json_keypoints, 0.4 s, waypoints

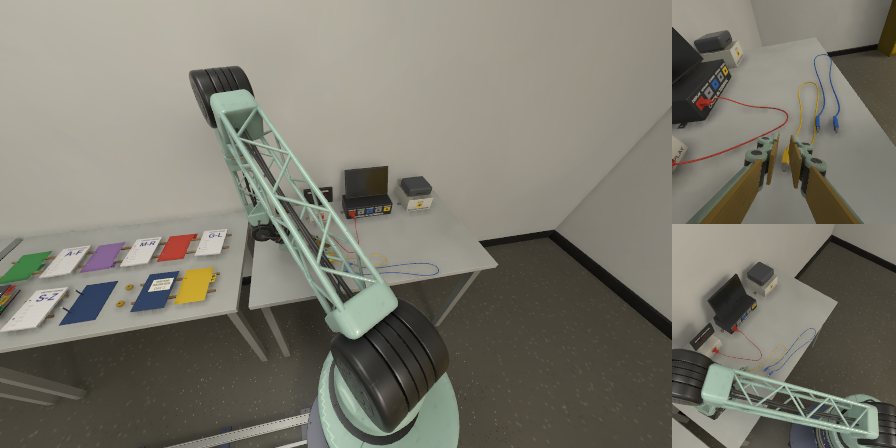R 484 -411 73, -46 -62 -64, -63 73 -26, 19. Base. Camera 28 144 910, 42 -59 -69, -81 -59 0
{"arm": {"points": [538.7, -336.0, 149.4, 496.3, -425.0, 78.2, 471.7, -396.4, 67.9]}, "base": [0.0, 0.0, 0.000]}

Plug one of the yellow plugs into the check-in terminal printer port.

{"arm": {"points": [502.2, -347.3, 170.5, 502.1, -430.6, 82.0, 468.1, -413.0, 74.1]}, "base": [0.0, 0.1, 0.000]}
